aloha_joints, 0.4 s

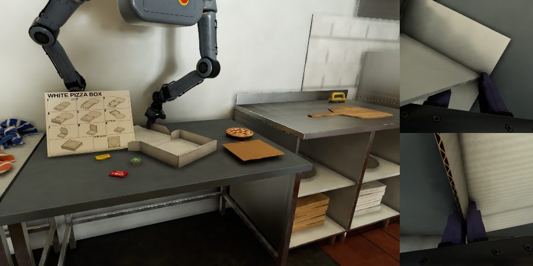R joints -16 1 -21 81 2 -41 2, 341 -81 20, 36 19 -91, -29 95 8, 10. L joints 53 32 -116 65 -57 -15 41, 325 349 33, -23 26 -94, 97 3 -23, 41. Torso joints 680. Base. Camera -1005 527 461, 76 -57 -31, -59 -81 2
[0.930, 0.550, -2.032, 1.139, -0.987, -0.260, 0.709, 0.44, -0.287, 0.019, -0.359, 1.413, 0.030, -0.719, 0.027, 0.10, 0.680, 0.000, 0.000, 0.000]

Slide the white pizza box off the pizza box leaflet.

[0.924, 0.553, -2.064, 1.119, -1.002, -0.293, 0.690, 0.43, -0.287, 0.055, -0.379, 1.400, 0.120, -0.729, -0.010, 0.01, 0.680, 0.000, 0.000, 0.000]
